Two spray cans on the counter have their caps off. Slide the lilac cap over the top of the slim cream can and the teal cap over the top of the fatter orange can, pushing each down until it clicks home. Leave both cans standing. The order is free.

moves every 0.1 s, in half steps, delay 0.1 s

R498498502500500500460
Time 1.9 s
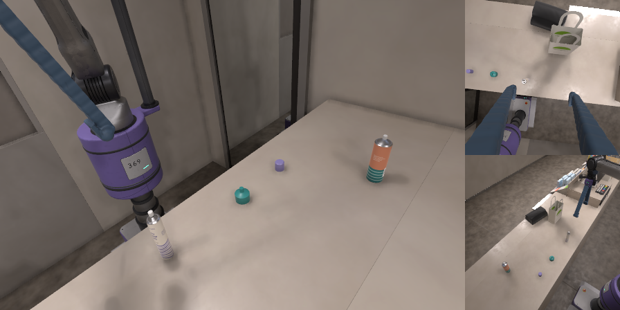C535 R415562339500600501429501430190e380457441

R507502509500498500460
R522512521498496498460
R542524535498492496460
R557536549497488494460
R566546556497486492461
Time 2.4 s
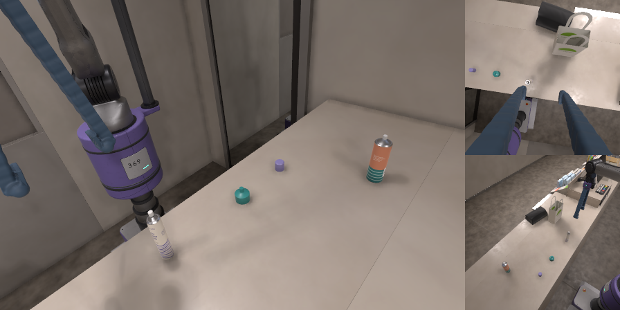C535 R422566344502600500432501426107e381455445

R569548561497482490500
R570550559497480488500
R570554559495478487500
R570554559496476485500
R568554558498476486500
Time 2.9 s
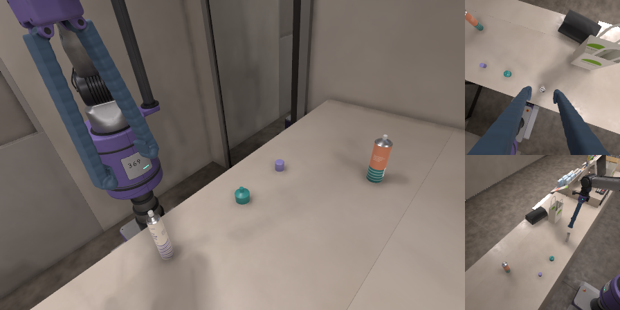C535 R439580359509600497445503416082e382450457

R566556556498474484500
R568558556496474483500
R566558556496474483500
R566558556496474485500
R566560554496474485500
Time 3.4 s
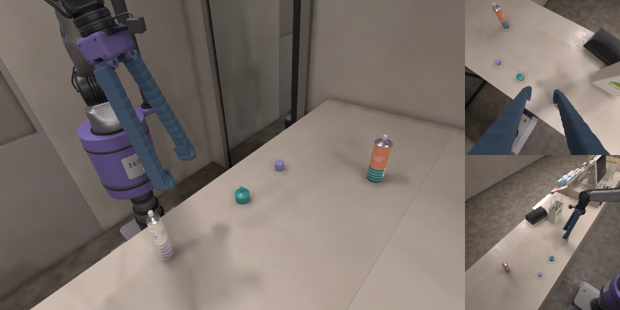C535 R459598376523597497469504405082e384448463

R566560556496474483500
R566560554498476484500
R566560554498476486500
R568562554497476488500
R564562556497478488500
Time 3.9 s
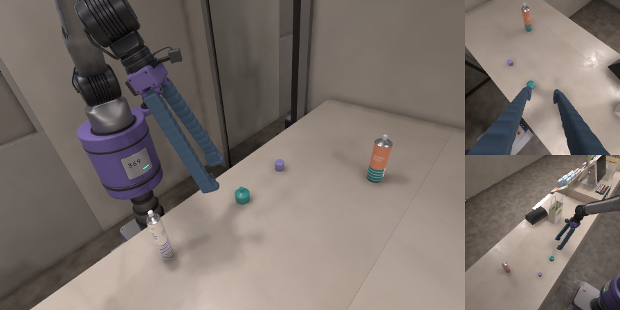C535 R478616391534594500493503400082e390450462

R562560554497482488500
R562558552497484488500
R553548543499488490500
R537534529499492492500
R520518516
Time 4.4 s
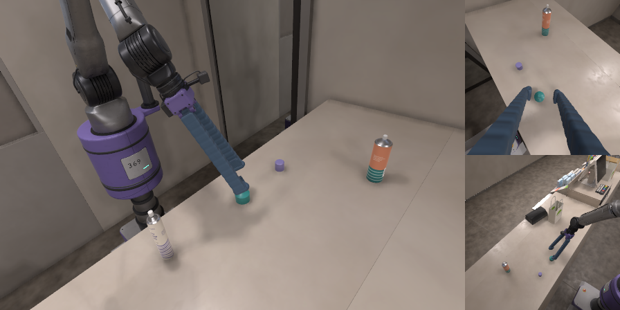C535 R493632404541591503507500400082e401455457

R507504509
hold
hold
hold
hold
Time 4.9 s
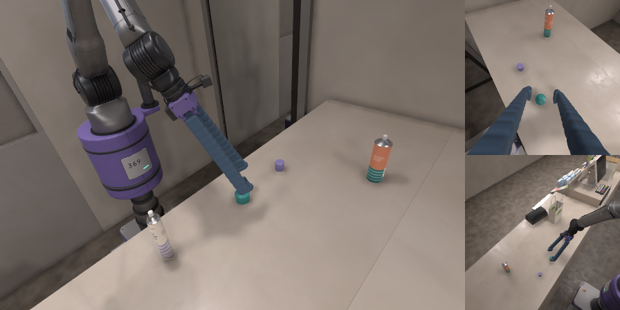C535 R495633406542591503508500400082e403456456

R500496500
R500494500
hold
R498494502
hold
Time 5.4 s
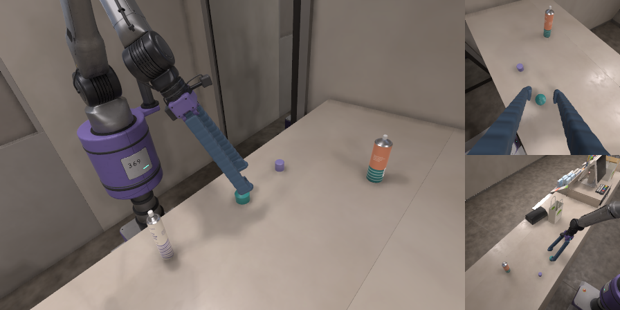C535 R495633405542591503508500400082e403456456

hold
R500512502
R498528504
R498548504
R498558504
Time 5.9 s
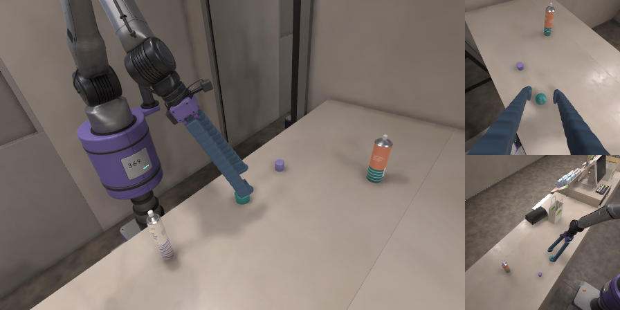C535 R495637406542591503508500400082e404457455

R498554502
R498542502
R498526502
R498514502
R498506504
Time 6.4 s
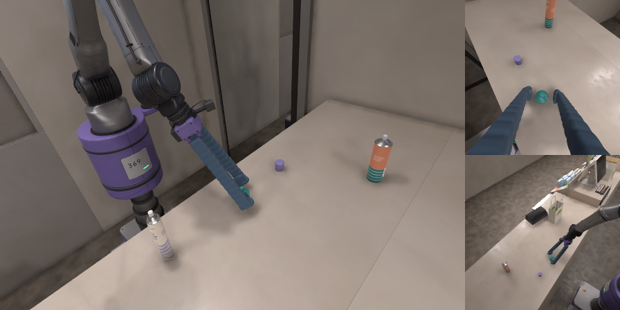C535 R495649406542591504508500400082e410463448

hold
hold
R500496500500500500460
R500496500500500500460
R500498500500500500460
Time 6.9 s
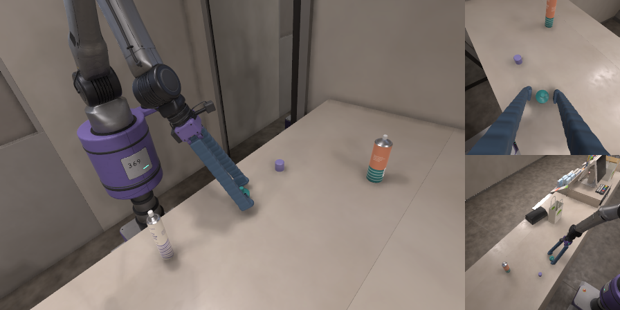C535 R495651406542591503508500400074e411463447

R498498502500500500460
R498496502500500500490
R500496502500500500490
R500498500500500500490
hold
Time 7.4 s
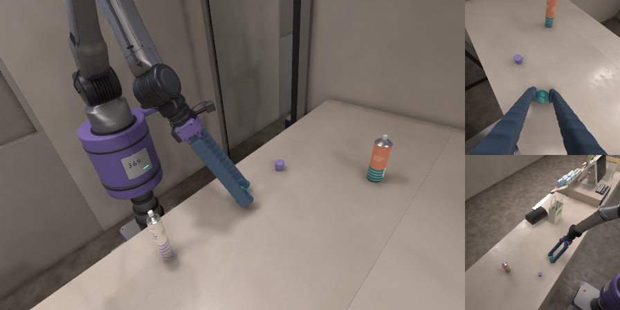C535 R495650406542591503508500400046e411463447

hold
hold
hold
hold
R504478502
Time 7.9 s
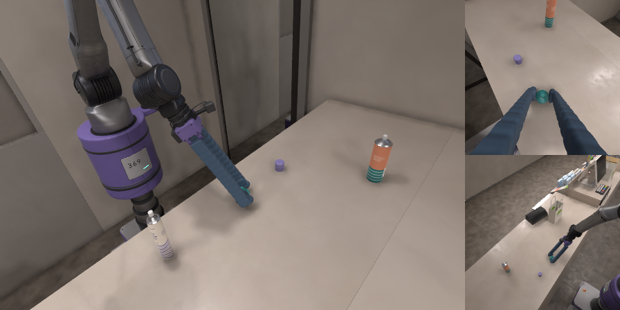C535 R495651406542591503508500400046e411463447

R514456504
R534436506
R558426507
R575426509
R583430510
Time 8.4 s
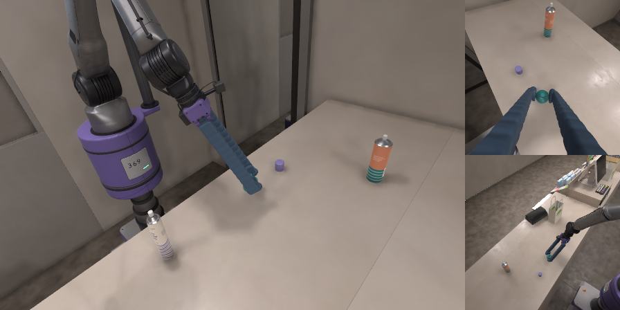C535 R504637407541591503508500400046e409459454

R587436510
R591440511
R593446513
R595448511
R595450511
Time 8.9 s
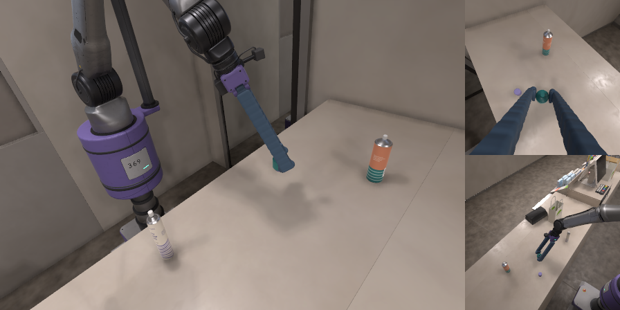C535 R529621410540591503508500400046e416460460

R597454512
R599458514
R599460514
R601464512
R601466512
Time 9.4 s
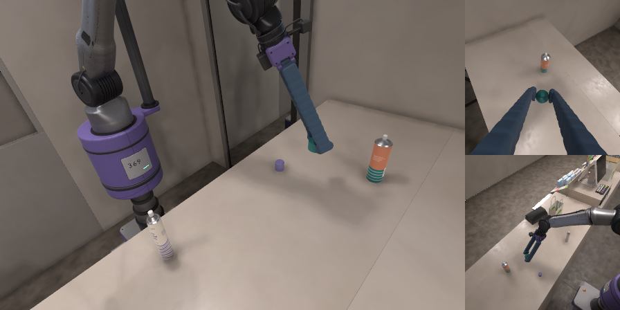C535 R556610413540591504509500400046e429466462

R603470512
R603474514
R605480512
R605484512
R603490512
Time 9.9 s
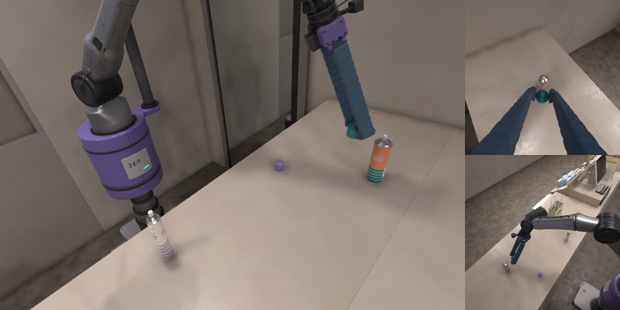C535 R585604416540592504509500400046e446480461

R597494512
R575498509
R549500508
R524496505
hold
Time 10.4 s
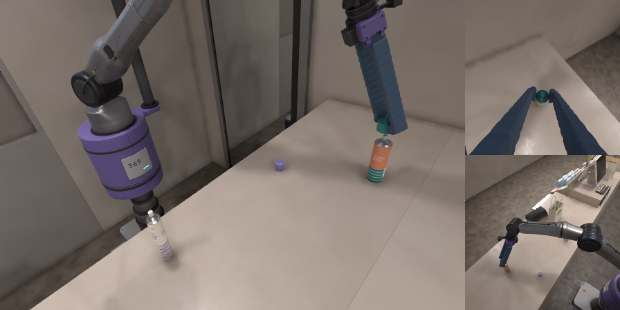C535 R605604418541591504509500400046e463497459

hold
hold
hold
hold
hold
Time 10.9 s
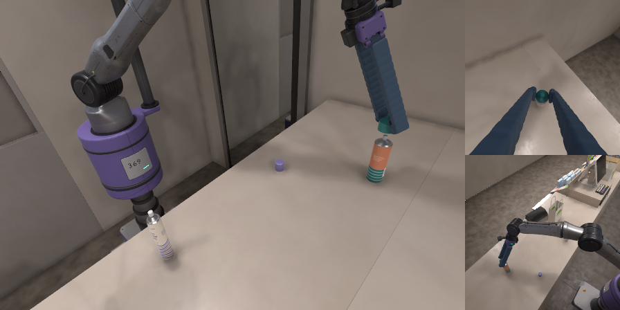C535 R605604418542591504509500400046e462497459

hold
R498510502
R498524500
R498532500
R498530500
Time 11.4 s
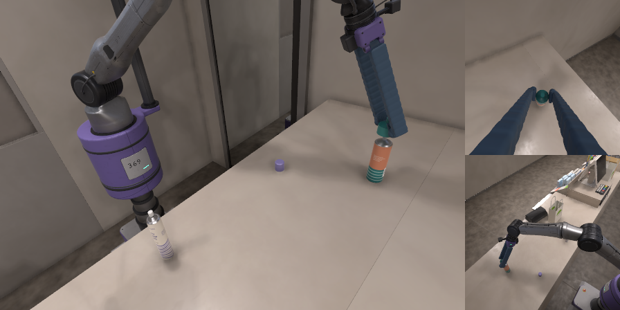C535 R605608418542591504509500400046e463497459

R498524502
R498518502
R498512502
R498510500
R498512502
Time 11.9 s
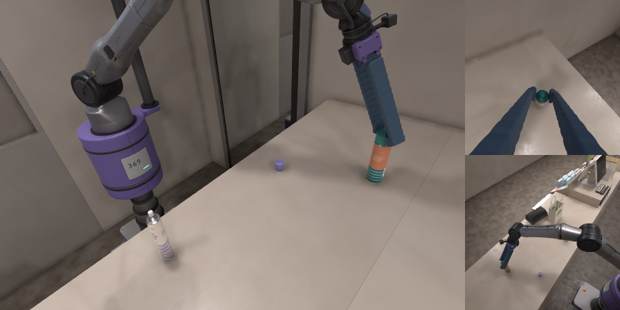C535 R605614418542590504509500400046e463498459

R498516502
R498518502
R498514502
R498506502
R498496502
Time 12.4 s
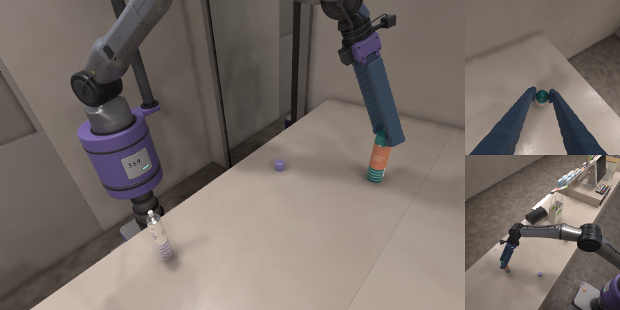C535 R605614418543590503509500400046e463498459

R498486502
R498478502
R498480502
hold
hold
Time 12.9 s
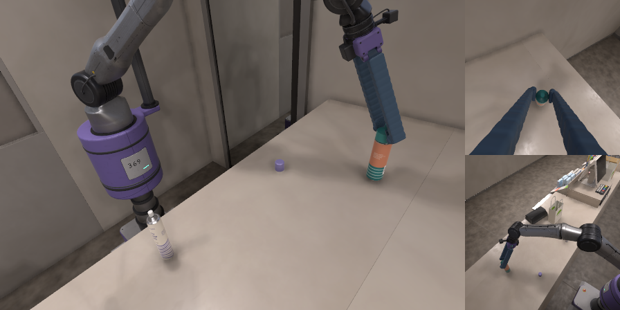C535 R605612418542591504509500400046e463498459

hold
R498492502
hold
hold
R498506502
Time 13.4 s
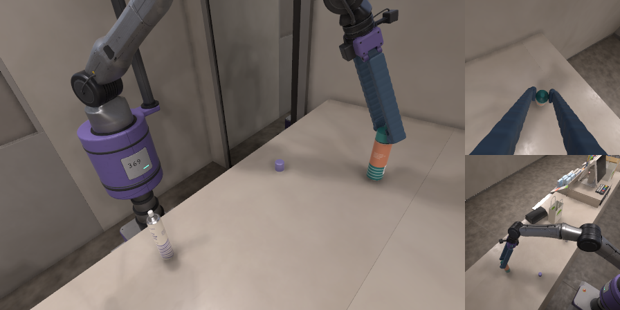C535 R605612418542591504509500400046e463498459

R498514502
R498510500
R498498500500500500535
hold
hold
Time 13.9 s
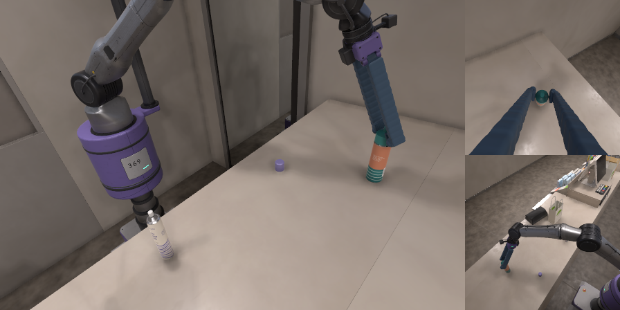C535 R605614418542591504509500400050e463499459

hold
R496492502
R486480502
R470464500
R441448505500500504500
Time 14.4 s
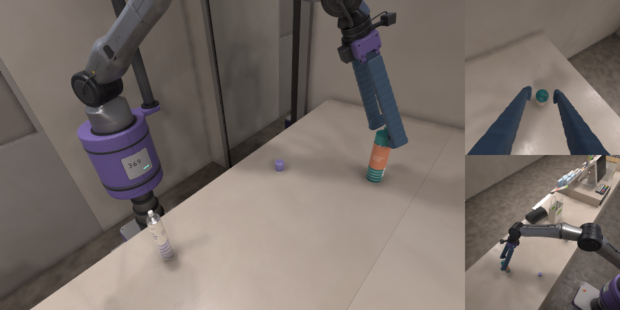C535 R603612418542591504509500400082e462497459

R418442510499500506500
R403456519499500506500
R394476526499500508500
R396502532501500510500
R397520534501500512500
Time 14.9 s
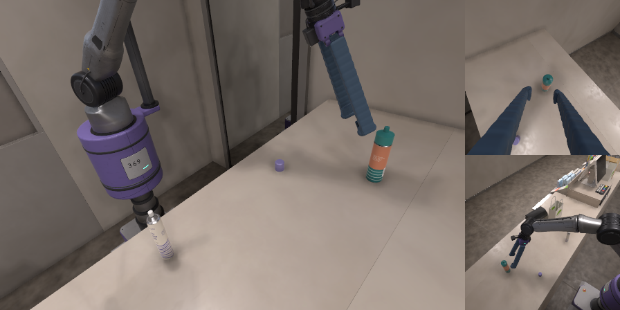C535 R580603422540592503508499400082e445477464

R401532535501498512500
R405540539501498512500
R409550540501500512500
R413556538501500512500
R415560536501500512500
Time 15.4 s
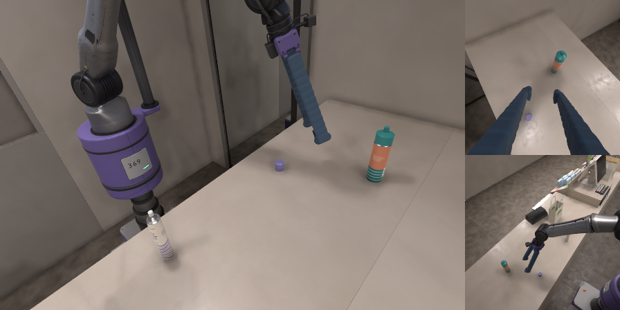C535 R556613431534594502508500400082e432465471

R419562537501500510500
R423566535501500510500
R430562530
R447550522499498506500
R462532514
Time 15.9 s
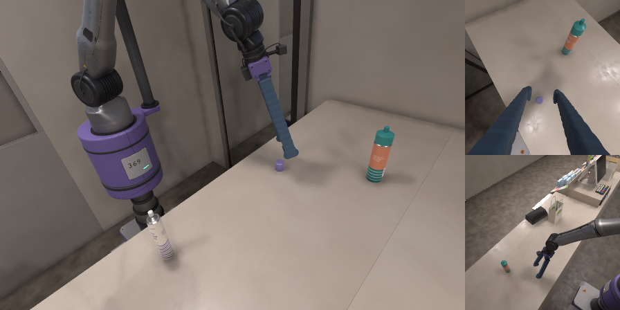C535 R533632440528596502508500400082e428461474

R481514508
R494504503
hold
hold
R498508500
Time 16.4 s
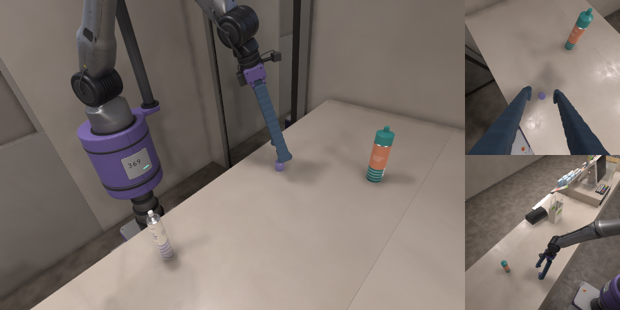C535 R530636442526596502509500400082e428462474

R498522500
R500540500
R500548500
R500546500
R500534500
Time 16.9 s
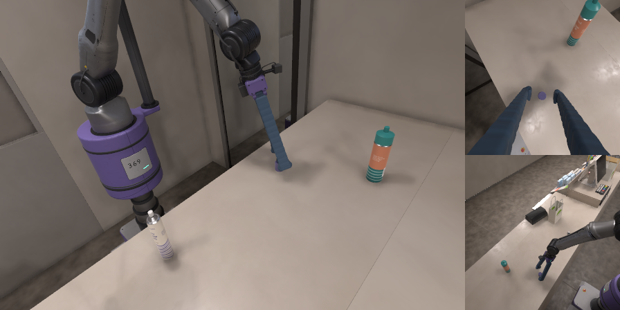C535 R530645441526597502509500400082e432465472

R498524502
R498514502
hold
hold
hold
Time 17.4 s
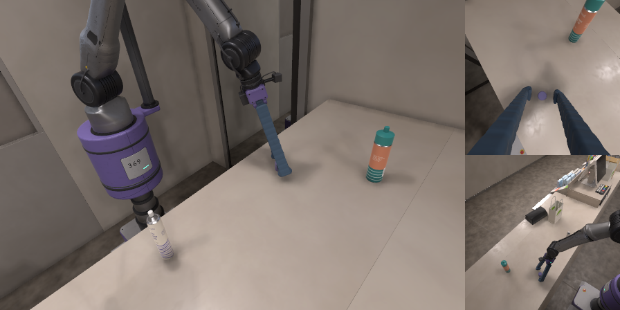C535 R530651441526597502509500400082e436468470

R500498502500500500460
R500498502500500500460
R500496500500500500460
hold
hold
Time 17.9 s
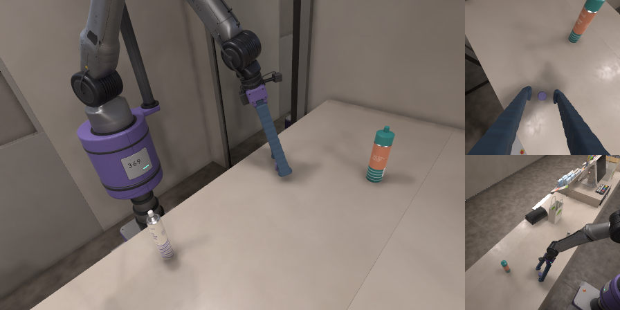C535 R530651441526597502509500400076e436468470

R498498502500500500460
R498498502500500500460
R498496502500500500461
hold
hold
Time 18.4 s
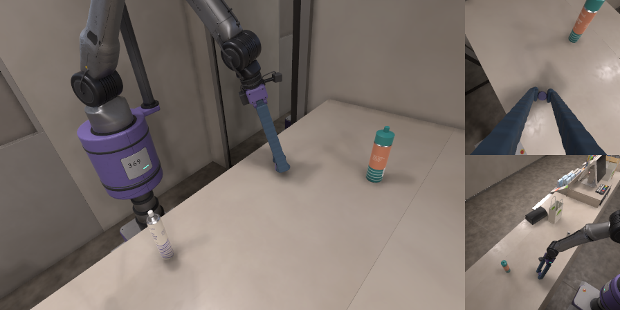C535 R530651441526597502509500400032e436468470

hold
hold
R496478498
R489458491
R471438476
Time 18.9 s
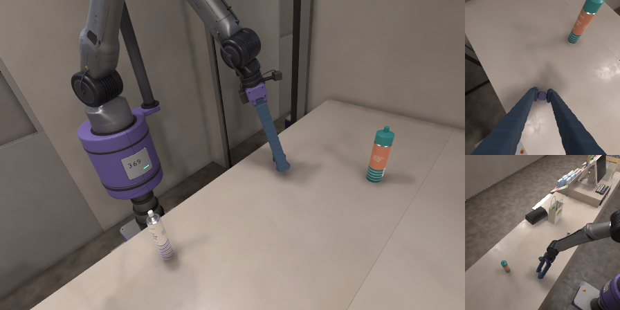C535 R529648441526597502509500400032e435467471

R454428460
R442428449
R436434444
R435442440
R431446437
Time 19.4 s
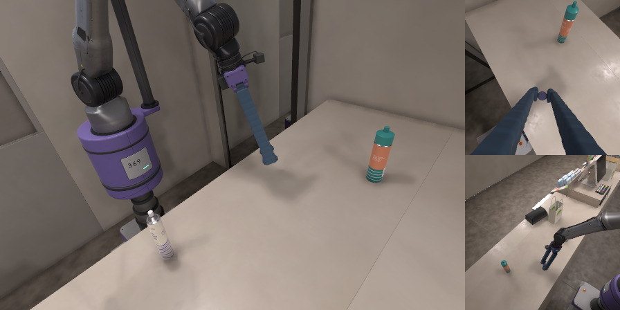C535 R517632430527596503509500400032e419458470

R429448437
R429452437
R427456435
R427458433
R427460433
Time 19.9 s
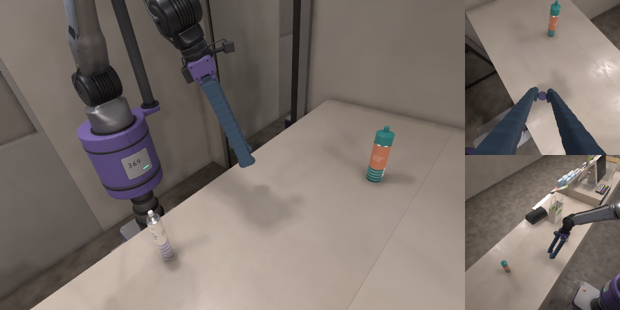C535 R497617410528596503509501400032e403452467

R425462433
R425466433
R423468433
R424472431
R424474431
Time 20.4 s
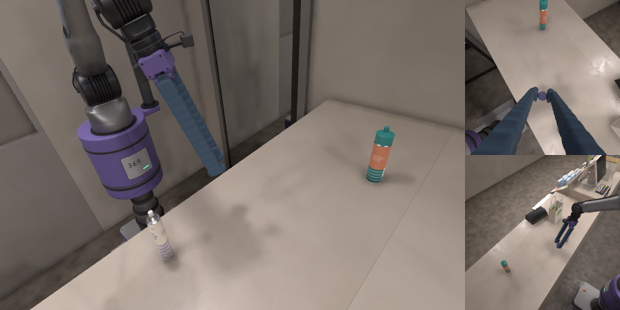C535 R476608392528596503509501400032e392450463

R424478431
R424480429
R422484428
R422488428
R423494433498502504500
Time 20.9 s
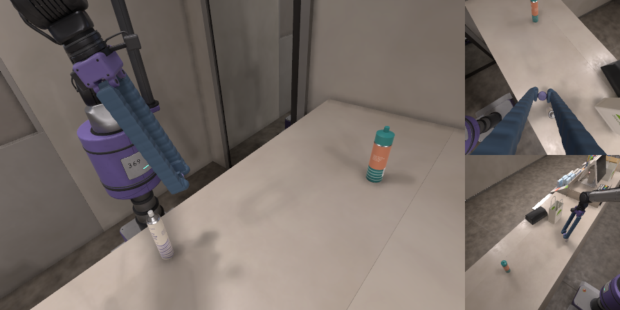C535 R456603372528596504509501400032e384451456

R429498435
R445502451498500504500
R464502467
R482500484
hold
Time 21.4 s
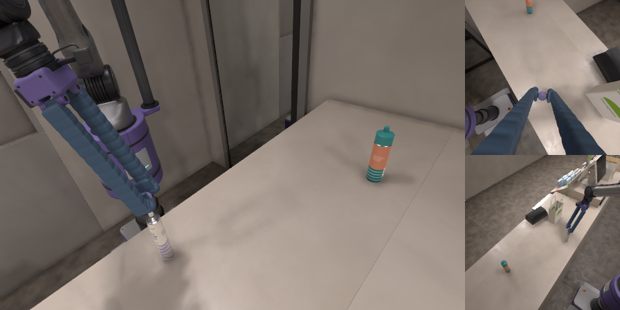C535 R441603358527596503509501400032e380454447

hold
hold
hold
R502510504
R503524506
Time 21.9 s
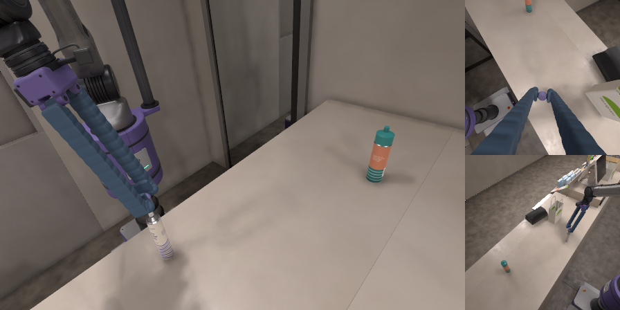C535 R441604358526597502509500400032e380454447

R502532504
R500530502
R498524502
R498518500
R498514502
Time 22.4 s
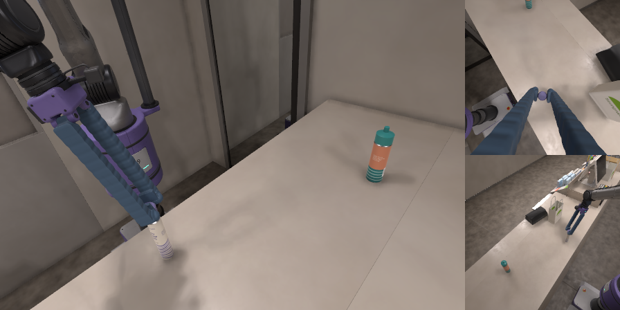C535 R441612359526597503509501400032e381455445

R500512502
R500514502
R500518500
hold
hold
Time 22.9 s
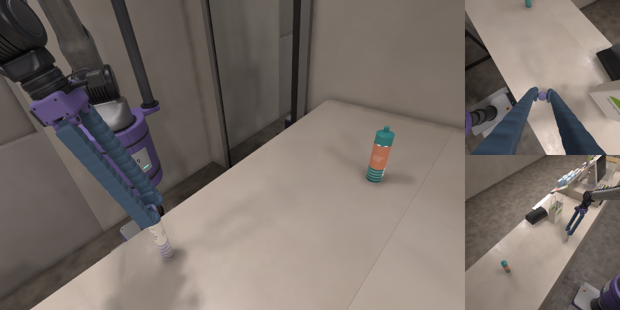C535 R441613359526597502508500400032e381456444

R500508502
R500498502
R500488502
R498480502
R498482502
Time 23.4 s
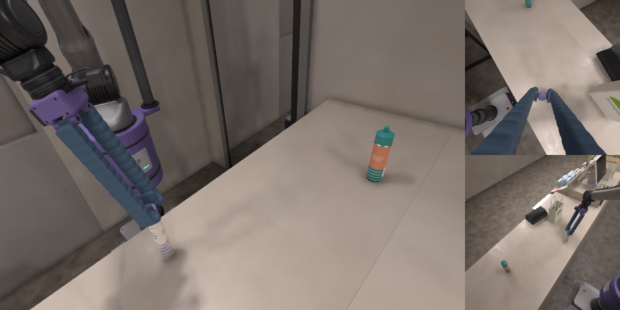C535 R441613359526597502508500400032e381455444

hold
hold
hold
hold
R498506500
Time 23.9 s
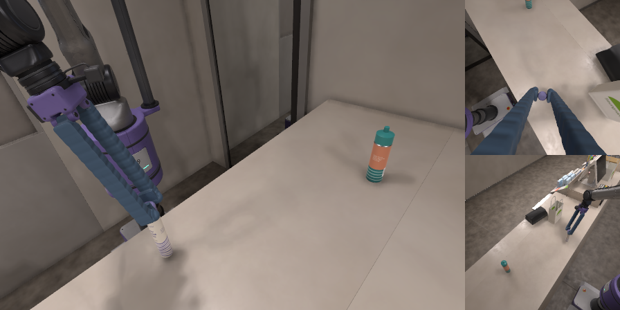C535 R441611359526597503509500400032e381455445

R500514500
R500510500
R498500502500500500540
R498498502498500500540
R498498502498500500540
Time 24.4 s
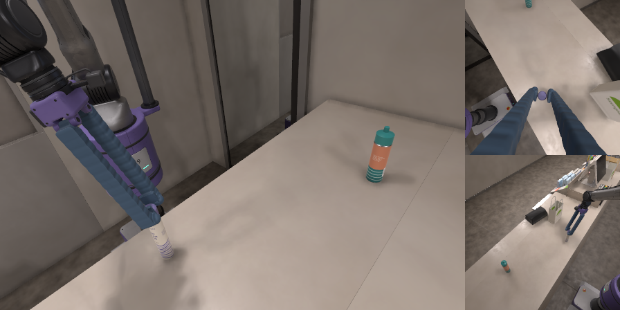C535 R441613359526597503509500400046e381456444

R500498502500500500524
hold
hold
R498494502
R492478501
